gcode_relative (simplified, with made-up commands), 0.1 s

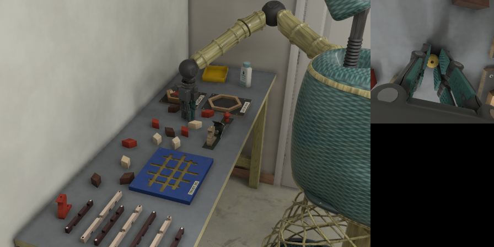R 727 -61 22, 1 0 -100, -14 -99 -1, 18. Base. Camera -208 1326 957, 49 -71 -51, -83 -56 -1

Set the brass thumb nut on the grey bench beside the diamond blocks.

G91 G1 X-0.9 Y-0.1 Z-3.5 A0.0 B0.0 C0.0 S8.8
